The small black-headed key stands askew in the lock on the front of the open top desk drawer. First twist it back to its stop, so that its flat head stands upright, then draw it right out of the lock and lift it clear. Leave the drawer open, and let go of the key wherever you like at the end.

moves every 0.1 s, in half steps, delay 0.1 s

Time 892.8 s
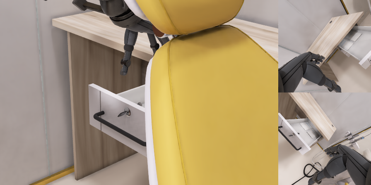C523 R500581465499600500574501567080t513490603i518589604m503590605r489590602e461467418 L446567565500600501426501433081t513510603i518411604m503411605r489410602e387465516

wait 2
Ri501500500r500491501
Rm501500500r500464495
Ri502500500m502500500r502446473
Rr502457456
Rr502481461
Rr501497479
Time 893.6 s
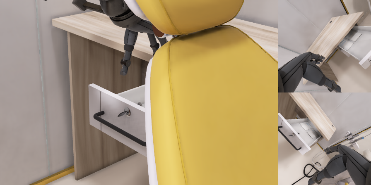C523 R500581465500600500574501567080t513490603i520589604m505590605r491536578e461467418 L446567565500600501426501433081t513510603i518411604m503411605r489410602e387465516

hold
Rt500501500i500499500m500499500r500500497
R489500513502496496500t500512501i500485501m500488500
R472502532505492490500t500512501
R455508553507486482500t500514501i500487500m500488500
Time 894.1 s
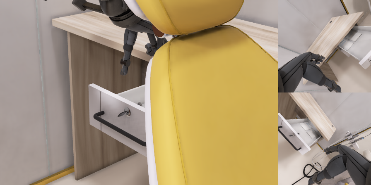C523 R499581466501600500573499568080t513493604i520584605m505586605r492534556e461467418 L446567565500600501426501433081t513510603i518411604m503411605r489410602e387465516

R442512566509482475500t500512500i500489500m500488500
R440516568512480473500t500513500i500488500m500488500
R442522564512478473500t500513500i500488500m500488500
R447526555512478471500t500510500i500495500m500489500
R453528549512480471500t500503500i500496500m500495500
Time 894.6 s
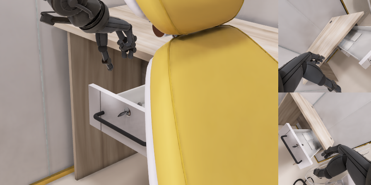C523 R486585483521597511559479578039t513513605i520563605m505566605r491534555e463474430 L446567565500600501426501433081t513510603i518411604m503411605r489410602e387465516

R459532545512480471500t500503500m500496500
R464536538512478473500t500503499i500497499m500498499
R470540534512478473500t501513497i499493498m500493498r500500498
R474542528512480471500t500505499i500497499m500497499r500500499
R477544525512480471500t501509498i500496500m500495499r500500498
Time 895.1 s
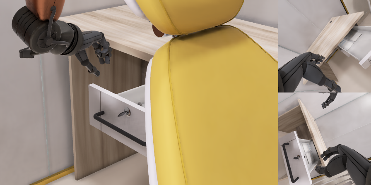C523 R476593495541587527534457584023t513522604i520557604m505558605r491534555e468492444 L446567565500600501426501433081t513510603i518411604m503411605r489410602e387465516

R481546521512478471500t499494501i501504501m500503501r500500501
R487548517512478471500
R491548515510480473500t499493502
R495550512510480473500r500500501
R497550510512478471500
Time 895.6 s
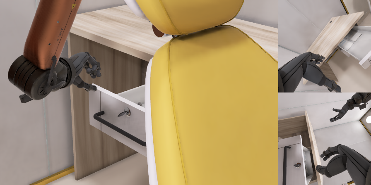C523 R472606501555570546504443582025t512521604i520558605m505558605r492534555e469515452 L446567565500600501426501433081t513510603i518411604m503411605r489410602e387465516

R500552508512478471500
R506552508512480473500
R510552507510480473500
R512552505510480471500
R514548505510480473500
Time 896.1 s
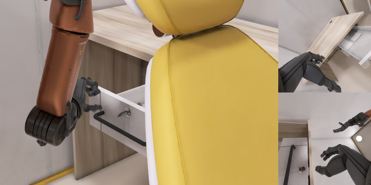C523 R473619504560548564473437573026t512520605i520559605m505559605r492534556e466537455 L446567565500600501426501433081t513510603i518411604m503411605r489410602e387465516

R516544505511480475500
R516538505509484479500
R514530505507488484500e487552477
R510518503503492490500e495532480
hold
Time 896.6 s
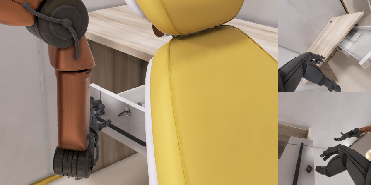C523 R477630506556529577448440561026t512520605i520559605m505559605r492534556e460555451 L446567565500600500426501433081t513510603i518411604m503411605r489410602e387465516

R500500500500500498500
R500498500
hold
R508502508
R519506521t500501499i500499500m500499500
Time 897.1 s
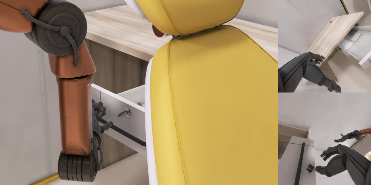C523 R477631506556528578446441560026t512520605i520559605m505559605r492534556e460556450 L446567565500600500426501433081t513510603i518411604m503411605r489410602e387465516

R528508530
R530510534t500502500
R528510532t500503500
R522510527t501509498i499497499m500497499r500500498
R515506519t500503500i500496500m500496500r501500500
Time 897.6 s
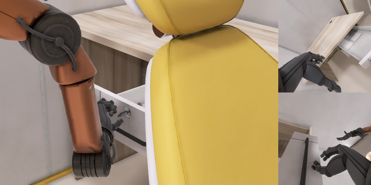C523 R484633514556527578446441560023t512522604i520558605m505558605r492534556e457561450 L446567565500600500426501433081t513510603i518411604m503411605r489410602e387465516

R509504513r500500501
R504502508i500498501r500500501
Rt500505499i499499500m500498499
Rt500501500i499500500m501500500
Rt501506498i500497499m500497499r500500499
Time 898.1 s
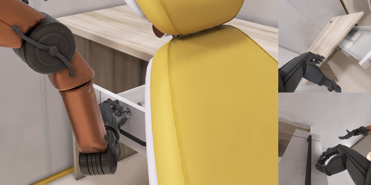C523 R487634517556528578446441560015t513526604i520554605m505554605r492534556e455565449 L446567565500600500426501433081t513510603i518411604m503411605r489410602e387465516

Rt500502501i501496500m500497501r500500499
Rm500496501r499500500
Ri500497501m500497501r500500501
Rt500504500i500496500m500495500
Rt500505500i500495500m500494500
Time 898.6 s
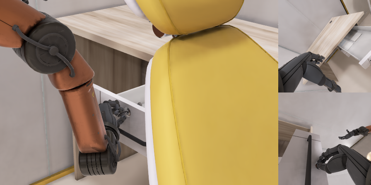C523 R487634517556528578446441560007t513530605i520550606m505549605r491534556e455564449 L446567565500600500426501433081t513510603i518411604m503411605r489410602e387465516

Rt500505500i500494500m500494500
Rt500505500i500495500m500495500
Rt500505498i499498499m500497498r500500499
Rt501513494i498495497m499494496r500500498
Rt502521490i497491495m499491494r500500497
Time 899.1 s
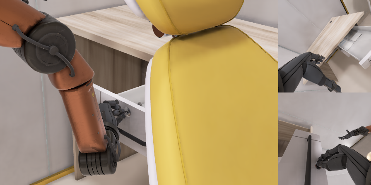C523 R487634517556528578446441560000t513533605i520545606m506544606r492534555e455564449 L446567565500600500426501433081t513510603i518411604m503411605r489410602e387465516

hold
R500498498498500498500i498490496m499490494r500500498
R500498498491500490500r500500498
R498498500483500483500i498491496r500500498
R498498500477500479500r500500498
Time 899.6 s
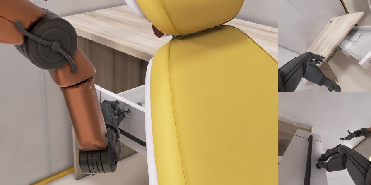C523 R487634518557528577443446562000t513535604i520545605m507544605r492534552e456563450 L446567565500600500426501433081t513510603i518411604m503411605r489410602e387465516

R498500500472500476500
R498500500472500474500m497491495r500500498
R498498500470502474500
R498498500470502476500
R498498502472500476500r500501498
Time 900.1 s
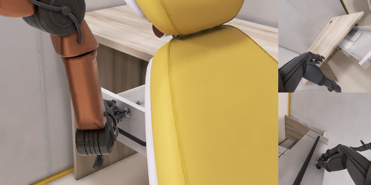C523 R487634517565533568435478573000t513535604i519545605m506543605r492534549e459550458 L446567565500600500426501433081t513510603i518411604m503411605r489410602e387465516

R498498502472500476500
R498498500470500474500
R498500500472500474500
R498500502472500476500r500501499
R498498502473500478500
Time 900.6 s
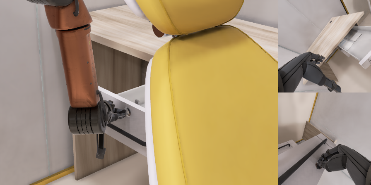C523 R487634517573533560434513574000t513535604i519545605m506543605r492535547e456540466 L446567565500600500426501433081t513510603i518411604m503411605r489410602e387465516

R498498500477500477500
R498500500481500481500
R498500500485502487500
hold
R498500500498500498500t500520491m499493496
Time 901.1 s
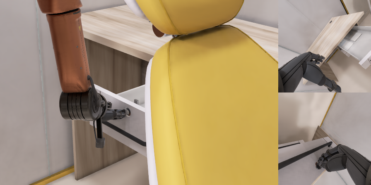C523 R487634518578532553438537569000t514534604i519546605m505543604r492536547e451534473 L446567565500600500426501433081t513510603i518411604m503411605r489410602e387465516

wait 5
R498498500
hold
hold
R498498498511500509500t500524488i498487495m499492496
R498498496521500519500t503535477i496481490m498486491r500500501
R494498492525500523500t503537475i495480489m498485490
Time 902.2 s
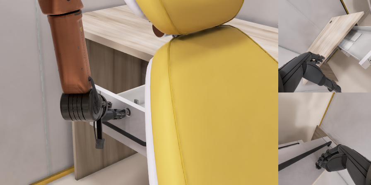C523 R487634517577533555436530571000t514535604i520545605m505542605r492536547e452534472 L446567565500600500426501433081t513510603i518411604m503411605r489410602e387465516

R489498489521500519500m498484490
R481500483513500511500t504537475i495481490m498483489r500501500
R475500477i495482491
R472500476i495482490
R479496479
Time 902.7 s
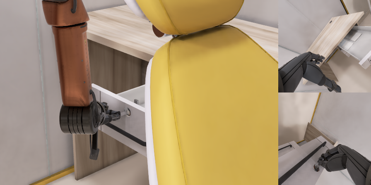C523 R483635514573534559434514574000t513536604i519545605m505543605r492537547e456538467 L446567565500600500426501433081t513510603i518411604m503411605r489410602e387465516

R487490487494502500500i496480489
R491480490486506503500
R498460492478510505500 L498498500
R503440490472514506500
R515430489470516506500
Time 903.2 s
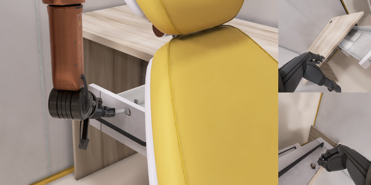C523 R480628511575542551437521575000t513536604i519545605m505543605r492537547e455528470 L446567565500600500426501433081t513510603i518411604m503411605r489410602e387465516

R527426488468516506500
R541428488468516506500
R555436487468516506500
R567450488470514506500
R572462490474514506500
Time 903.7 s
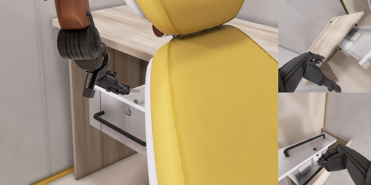C523 R491611506578558525447540575000t513536604i519545605m505543605r492537547e452500471 L446567565500600500426501433081t513510603i518411604m503411605r489410602e387465516

R566478490478512505500
R554490491484508503500
R530496494492504500500
hold
R500500500
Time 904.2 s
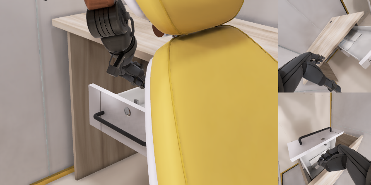C523 R504607504578562510451549572000t513536604i519545605m505543605r492537547e455494466 L446567565500600500426501433081t513510603i518411604m503411605r489410602e387465516

hold
Rt503536476
hold
R500512500
R502534502
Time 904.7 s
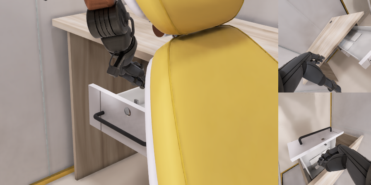C523 R504607504578562510451549572000t512536604i519545605m505543605r492537547e455495466 L446567565500600500426501433081t513510603i518411604m503411605r489410602e387465516

R504552502500500502500
R504560504
R502554504
R500542502
R502528502
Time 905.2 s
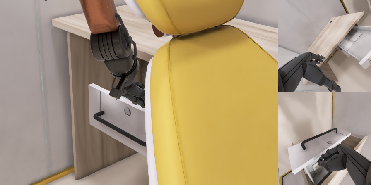C523 R505621505577563510451549572000t512536604i519545605m505543605r492537547e457507468 L446567565500600500426501433081t513510603i518411604m503411605r489410602e387465516

R502518500
R500510500
hold
R500500500498500500500
hold
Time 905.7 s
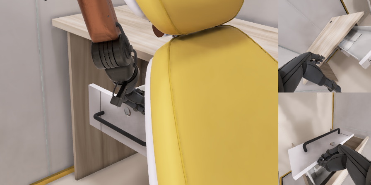C523 R505625505577563510451549572000t512536604i519545605m505543605r492537547e457511468 L446567565500600500426501433081t513510603i518411604m503411605r489410602e387465516

hold
Rt501520491i498490496m499491495
Rt501500500i500499500m500499500
Rt500498500i500502500m500502500
Rt500496500i500504500m501504500
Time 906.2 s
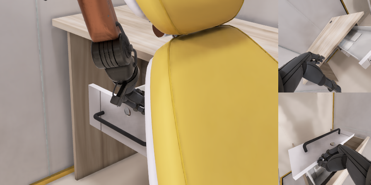C523 R505625505577563510451549572000t513533604i519546606m504544606r492537547e457511468 L446567565500600500426501433081t513510603i518411604m503411605r489410602e387465516

hold
hold
Ri500501500m500502500
hold
R498498500t500488500i500513500m500512500r500498503
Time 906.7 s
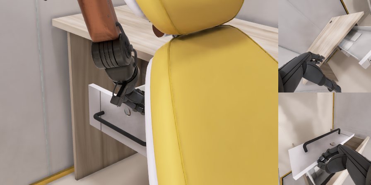C523 R505625505577563510451549572005t512531604i519548605m504548605r492537547e457511468 L446567565500600500426501433081t513510603i518411604m503411605r489410602e387465516

R496496504t500485500i501518500m501515500r500498505
R494494506i501519499r500498506
R494494508i501517500r500499505
R492488508i501514500
R490476505i501512501r500500502
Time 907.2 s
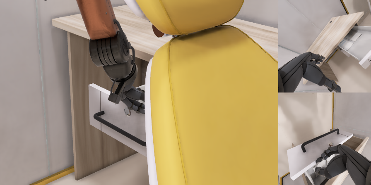C523 R504623506577563510451549571034t512516604i520563604m505563605r492534554e456510469 L446567565500600501426501433081t513510603i518411604m503411605r489410602e387465516

R482460495t500497500i500510500m500502500r500500501
R469446482i500498501
R456440467i500493501
R445446449i500492501
R443458447
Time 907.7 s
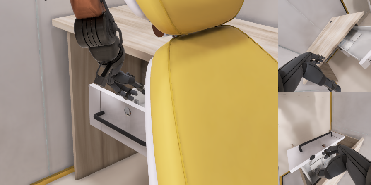C523 R496611501577563510451549572040t512514604i520569605m505565605r492534555e452497470 L446567565500600500426501433081t513510603i518411604m503411605r489410602e387465516

R447470453
R464484466
R483494485
R498498496
hold
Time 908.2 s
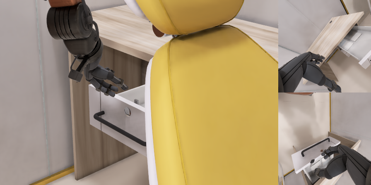C523 R486605492577563510451549572039t512513604i520566605m505565605r492534555e447488471 L446567565500600500426501433081t513510603i518411604m503411605r489410602e387465516

hold
hold
hold
hold
hold
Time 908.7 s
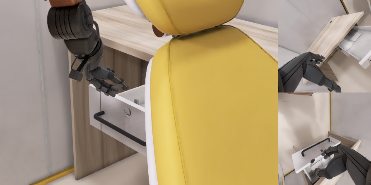C523 R486606492577563510451549572039t512513604i520566605m505565605r492534555e447488471 L446567565500600500426501433081t513510603i518411604m503411605r489410602e387465516

hold
hold
hold
hold
hold
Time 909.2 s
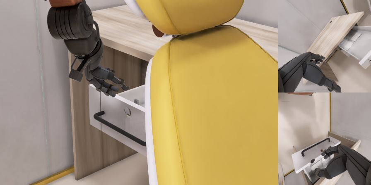C523 R486606492577563510451549572039t512513604i520566605m505565605r492534555e447488471 L446567565500600500426501433081t513510603i518411604m503411605r489410602e387465516

done
